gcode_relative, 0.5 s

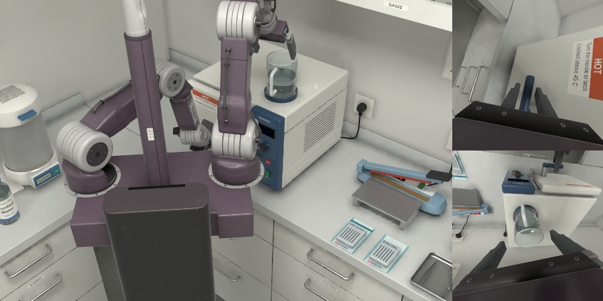R 481 -340 528, 48 -26 -84, 47 88 0, 110. L 514 -132 176, 74 -24 -63, 48 -48 73, 38. Camera -985 -134 1283, 79 -2 -61, -5 -100 -3

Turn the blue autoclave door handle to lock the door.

T1 G91 G1 X-0.8 Y0.2 Z0.4
T2 G91 G1 X-65.6 Y20.3 Z53.4
